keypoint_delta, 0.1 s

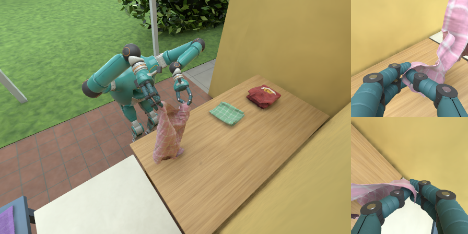R -58 468 458, 47 53 -70, -26 -68 -69, 0, tips 0 -6 146, 12 4 148, -12 8 148. L 79 655 654, 29 40 -87, -93 32 -17, 0, tips 0 3 145, 12 -4 148, -12 -3 147. Base. Camera 1763, 2 76 65, 100 -2 0

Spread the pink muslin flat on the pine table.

R496507493509502507511502506t500522487i500482491m500481491 L532477499494510503494508501t500481489i500518491m500516492 B500500500
